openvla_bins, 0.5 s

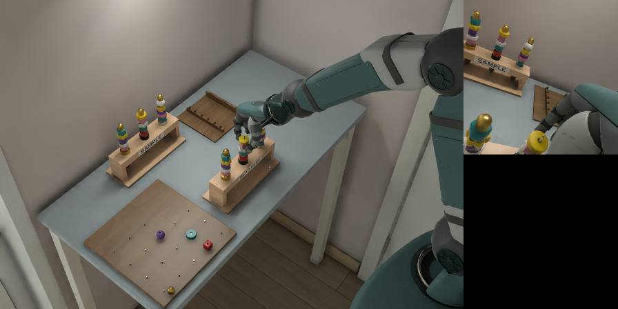R 28 -30 1310, -19 73 66, -49 -65 58, 17, tips 15 24 124, 15 70 126, 7 44 74. Base. Camera 1090, 2 -67 -74

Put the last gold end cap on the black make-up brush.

128 128 128 128 128 128 0 128 134 128 129 119 128 128 128 128 128 128 128
